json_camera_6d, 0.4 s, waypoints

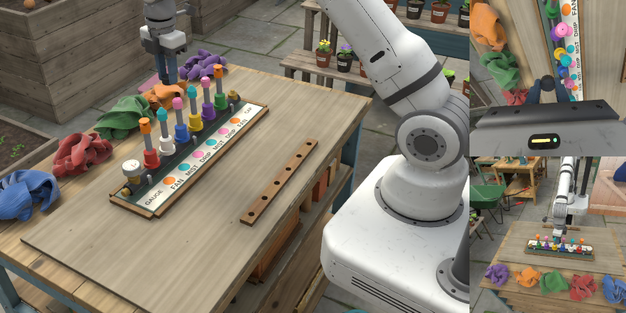R -165 -197 1167, 3 80 60, 76 37 -53, 27. Base. Camera 752, -4 -80 -61
{"arm": {"position": [-0.165, -0.197, 1.167], "rotation": [0.649, -0.474, 0.594, 0.760, 0.373, -0.533], "gripper": 0.027}, "base": [0.000, 0.000, 0.000]}

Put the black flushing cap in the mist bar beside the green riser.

{"arm": {"position": [-0.098, -0.250, 1.211], "rotation": [0.251, -0.594, 0.764, 0.967, 0.124, -0.221], "gripper": 0.000}, "base": [0.000, 0.000, 0.000]}
